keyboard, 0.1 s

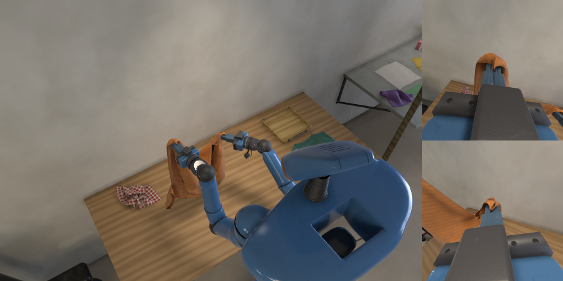R 20 1430 1218, -89 13 43, 43 -1 90, 3. L -201 1249 1017, -63 11 77, 78 1 63, 5. Base. Camera 2741, -2 77 64, 100 3 0

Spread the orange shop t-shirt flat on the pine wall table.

R> d7 r21 w3 e2 j1 x2 L> a2 f21 s4 e2 x2
